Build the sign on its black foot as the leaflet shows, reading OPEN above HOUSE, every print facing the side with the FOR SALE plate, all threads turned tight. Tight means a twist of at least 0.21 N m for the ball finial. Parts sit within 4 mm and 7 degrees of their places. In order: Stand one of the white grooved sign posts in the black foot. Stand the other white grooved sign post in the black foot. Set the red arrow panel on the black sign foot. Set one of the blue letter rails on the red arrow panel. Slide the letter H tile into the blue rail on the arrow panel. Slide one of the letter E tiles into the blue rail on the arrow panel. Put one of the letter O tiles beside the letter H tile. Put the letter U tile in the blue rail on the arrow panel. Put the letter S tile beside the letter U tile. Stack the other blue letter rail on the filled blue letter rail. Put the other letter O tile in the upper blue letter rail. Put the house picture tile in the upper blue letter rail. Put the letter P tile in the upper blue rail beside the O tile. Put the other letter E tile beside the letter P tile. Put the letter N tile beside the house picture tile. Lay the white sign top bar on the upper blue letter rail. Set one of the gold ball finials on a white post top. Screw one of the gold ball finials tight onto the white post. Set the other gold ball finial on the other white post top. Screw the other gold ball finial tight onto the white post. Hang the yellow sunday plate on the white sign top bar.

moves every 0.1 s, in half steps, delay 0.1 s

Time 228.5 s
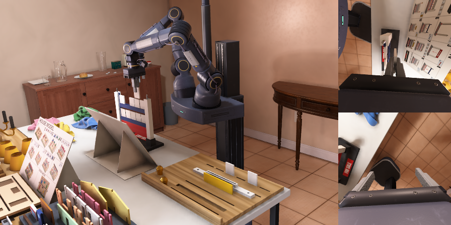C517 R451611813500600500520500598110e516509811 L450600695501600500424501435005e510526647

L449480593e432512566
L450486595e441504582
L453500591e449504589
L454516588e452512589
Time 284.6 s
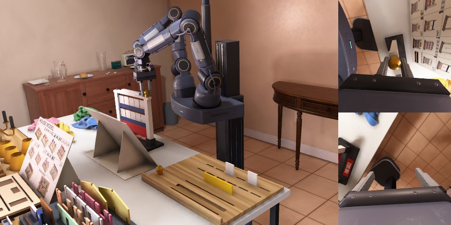C517 R451611813500600500520500598110e516509811 L466606688500600500403500477031e527516650

L503500498500610500500
L503500498500608500500
L503500501500610500500e490518474
L503500501500608500500
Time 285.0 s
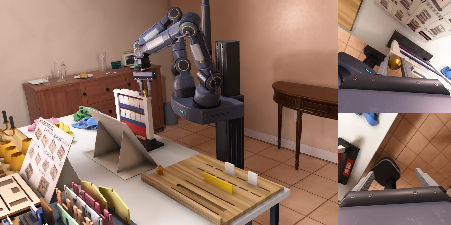C517 R451611813500600500520500598110e516508811 L466606688500600500416500555031e526519646

L502500499500610500500
L502500499500608500500
L503500501500606500500
L503500501500608500500
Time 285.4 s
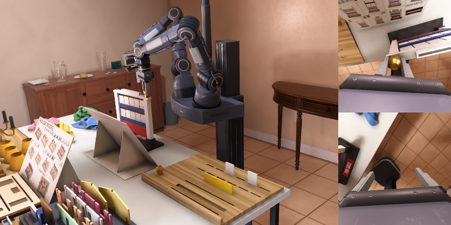C517 R451611813500600500520500598110e516508811 L466606688500600500483500599031e524523641

L503500501500608500500e488528470
L503500501500608500500
L502500499500608500500
L503500501500610500500
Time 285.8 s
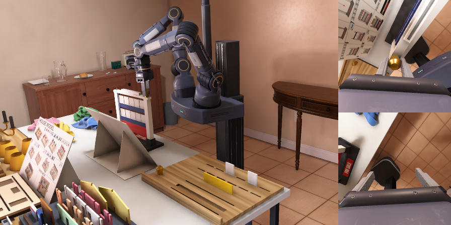C517 R451611813500600500520500598110e516509811 L466606688500600499560501580031e521529635

L503500501502610499500
L503500501502608499500e481540471
L502500499500608500500
L502500499500608500500
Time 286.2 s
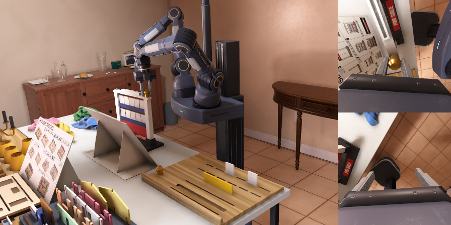C517 R451611813500600500520500598110e516509811 L466606688500600500599500511031e517536629

L503500501500608500500
L503500501500610500500e476546479
L503500501500606500500
L503500501500606500500
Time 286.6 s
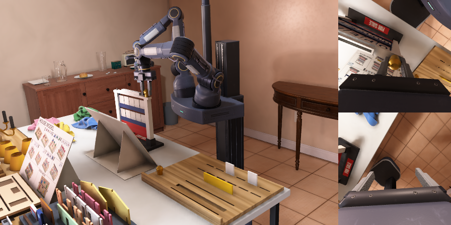C517 R451611813500600500520500598110e516508811 L466606688500600500576500435031e513545625

L503500501500608500500
L503500501500600500500e478542490
L502500499500590500500
L502500499498564501500
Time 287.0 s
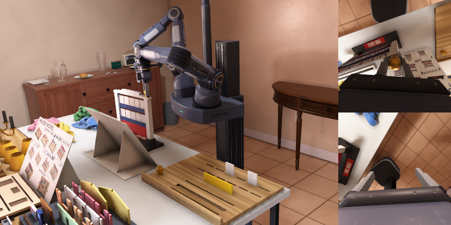C517 R451611813500600500520500598110e516508811 L466606688500600500510500401031e509554622

L503500501498536501511
hold
L503500501500496500500
L502500499500468500500
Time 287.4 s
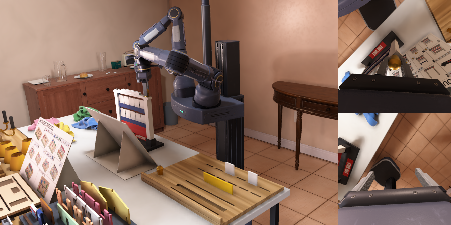C517 R451611813500600500520500598110e516508811 L466607688500600500487500401036e508555622

L502498499500440500500e507482505
L503498501500416500500
L503498501500398500500
L502498499500390500500
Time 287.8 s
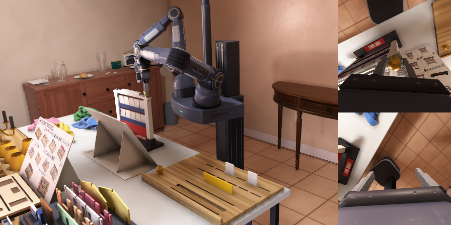C517 R451611813500600500520500598110e516508811 L466607688500600499536499407042e511548624

L503498501501390502500e520462514
L503500501501392502500
L502500499500392500500
L502498499500390500500
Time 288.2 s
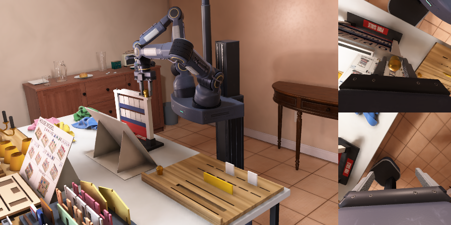C517 R451611813500600500520500598110e516509811 L466607688500600499593500463042e515539628

L503498501501392502500
L503498501501392502500
L502498499501390502500e516470521
L502498499500390500500
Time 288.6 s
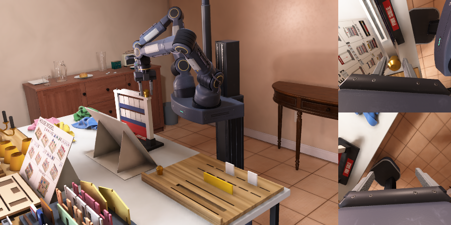C517 R451611813500600500520500598110e516509811 L466607688500600500590500543042e520531633

L503498501500392500500
L503498501501390502500
L503500501501390502500
L502498499500394500500
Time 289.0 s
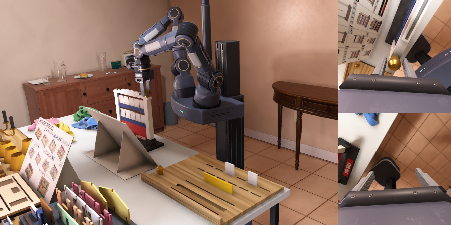C517 R451611813500600500520500598110e516509811 L466607688500600500530500595042e523525639

L502498499500392500500
L503498501500390500500
L503498501500394500500e506484519
L502498499500400500500
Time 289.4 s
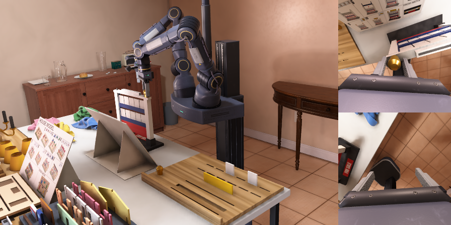C517 R451611813500600500520500598110e516509811 L466607688500600500451500587042e525520644

L502500499500412500487
L503500501498440501500
L503498501500464500500
L503498498500484500500
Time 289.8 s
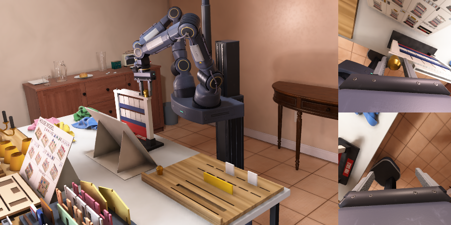C517 R451611813500600500520500598110e516508811 L466607688500600500412500548042e526518647

hold
hold
L503500501500500500500
hold
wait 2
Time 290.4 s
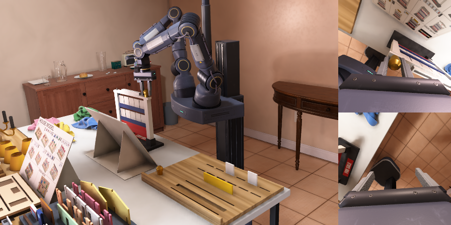C517 R451611813500600500520500598110e516508811 L466607688500600500410500544031e526518647

L502500499500532500500
L502500499500566500500
L503500501500590500500
L504500500500604500500
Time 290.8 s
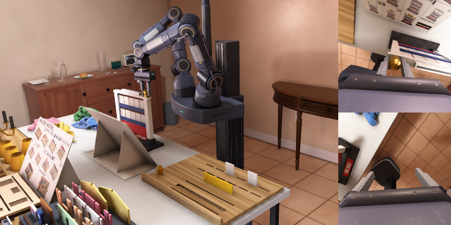C517 R451611813500600500520500598110e516508811 L466607688500600500436500577031e525519645

L503500501500610500500e490522471
L503500501500610500500
L502500499500610500500
L502500499500612500500
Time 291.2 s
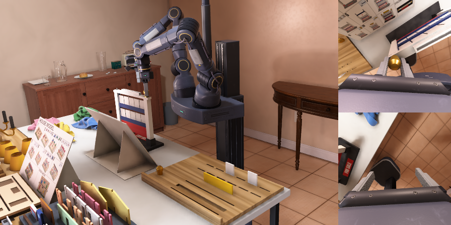C517 R451611813500600500520500598110e516508811 L466607688500600499512501599031e523524639

L503500501500612500500
L503500501500612500500e485534469
L503500501502608499500
L502500499502608499500
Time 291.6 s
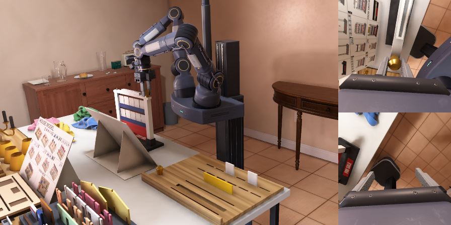C517 R451611813500600500520500598110e516509811 L466607688500600500581500558031e520531633

L503500501500612500500
L503500501500608500500
L503500501500598500500e480540477
L503500501500588500500
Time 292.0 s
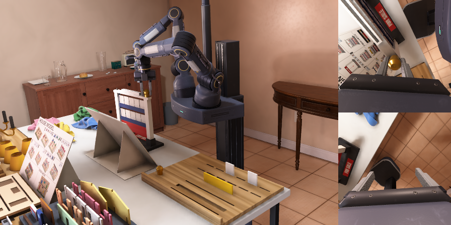C517 R451611813500600500520500598110e516509811 L466607688500600500598500482031e516538628

L502500499500564500500
L502500499500538500500
L503500501500516500500
hold
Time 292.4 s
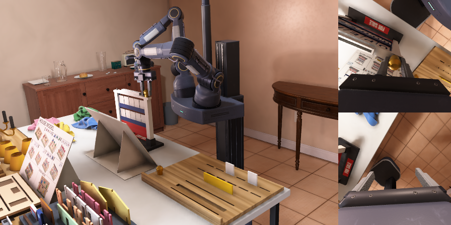C517 R451611813500600500520500598110e516509811 L466607688500600500587500451031e515542626

hold
L503500501500500500492
L502500499
hold
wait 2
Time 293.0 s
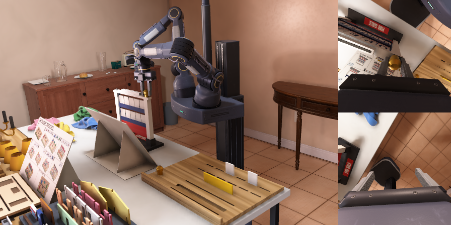C517 R451611813500600500520500598110e516509811 L466607688500600500587500450030e515542626

hold
L500500500500502500500
L500500500500512500500
L502500499500522500500
L503500501500526500500
L503500501500526500500
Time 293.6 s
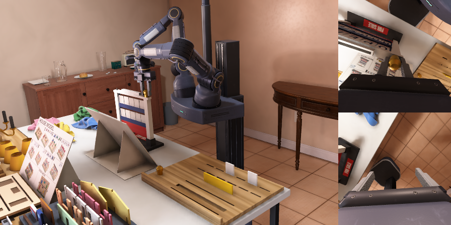C517 R451611813500600500520500598110e516509811 L466607687500600500581500441030e514543626

L502500499500526500500
L502500499500528500500
L502500499500528500500
L502500499500526500500
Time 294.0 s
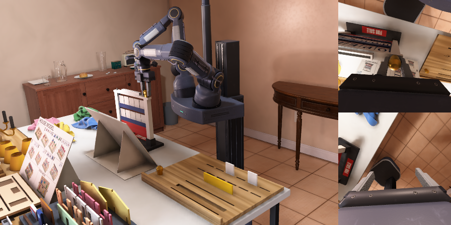C517 R451611813500600500520500598110e516509811 L466607687500600500568500427030e513545625

L502500499500522500500
L503500501500516500500
L503500501498510501500e492510498
hold
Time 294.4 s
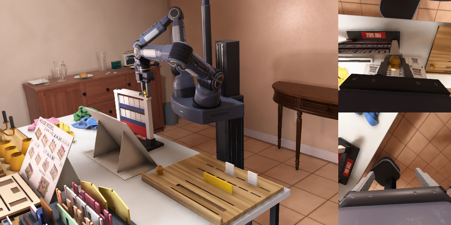C517 R451611813500600500520500598110e516508811 L466607687500600500558500419030e512547624

hold
hold
L502500499500502500516
hold
hold
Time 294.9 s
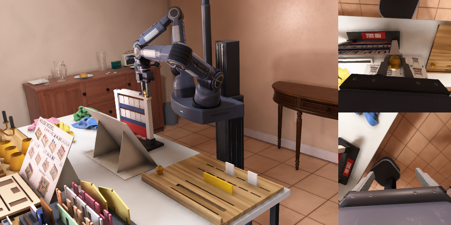C517 R451611813500600500520500598110e516508811 L466607687500600500557500418030e512548624

hold
hold
hold
L503492501
L503482501
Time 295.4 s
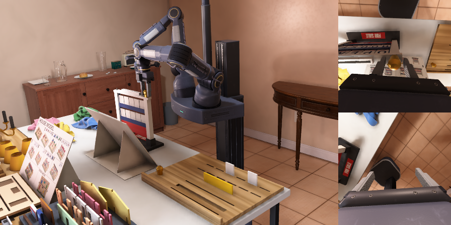C517 R451611813500600500520500598110e516508811 L466607687500600500557500418046e512547624

L503464501
L502442499
L499432487
L494436465500498500500
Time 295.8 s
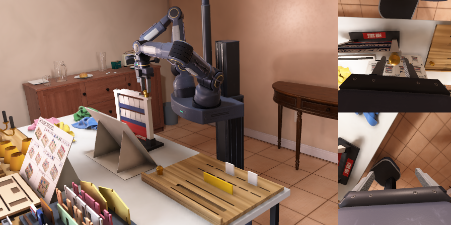C517 R451611813500600500520500598110e516508811 L466597687500600500556500417046e515543625

L487462436500494500500
L483500413500488500500
L482530400499484498500
L485546400499484498500
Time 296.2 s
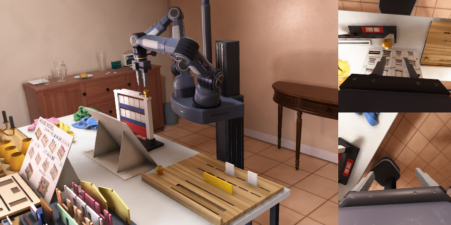C517 R451611813500600500520500598110e516508811 L462593672500600500562500421046e522544620

L491554404500484500500e533536465
L499558404498482501500e540536466
L508560408498482501500e542534469
L517564408498482501500
